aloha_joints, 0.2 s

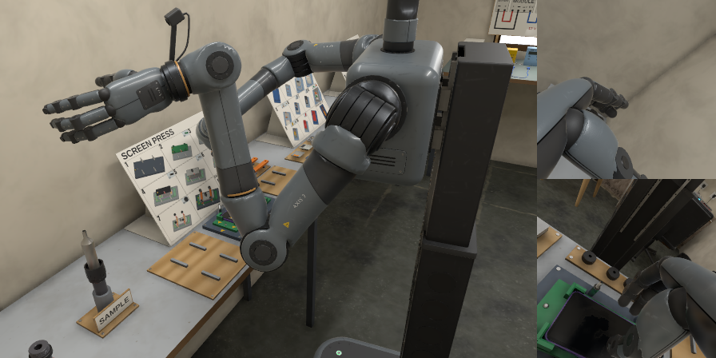R joints 76 39 -92 84 122 -80 -116, 470 -88 882, 0 -1 -100, -97 23 0, 36, tips 17 20 124, 26 73 125, 6 73 125, -13 40 67. L joints 25 19 14 140 -23 -98 108, 485 433 1346, 98 6 -17, 9 -98 16, 96, tips 17 13 122, 29 -106 123, 6 -107 125, -18 -107 121. Torso joints 732. Base. Camera -34 920 1545, 34 -81 -48, -93 -37 -3
[0.434, 0.335, 0.249, 2.446, -0.396, -1.717, 1.883, 1.00, 0.017, 0.013, 0.122, 0.029, -0.106, 0.123, 0.006, -0.107, 0.125, -0.018, -0.107, 0.121, 1.326, 0.686, -1.606, 1.467, 2.129, -1.402, -2.031, 0.38, 0.017, 0.020, 0.124, 0.026, 0.073, 0.125, 0.006, 0.073, 0.125, -0.013, 0.040, 0.067, 0.732, 0.000, 0.000, 0.000]

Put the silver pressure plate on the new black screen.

[0.429, 0.332, 0.247, 2.449, -0.399, -1.715, 1.885, 1.00, 0.017, 0.013, 0.122, 0.029, -0.106, 0.124, 0.006, -0.107, 0.125, -0.018, -0.107, 0.121, 1.285, 0.862, -1.604, 1.620, 2.161, -1.227, -1.842, 0.38, 0.017, 0.021, 0.124, 0.026, 0.073, 0.125, 0.006, 0.072, 0.124, -0.013, 0.040, 0.067, 0.733, 0.000, 0.000, -0.001]
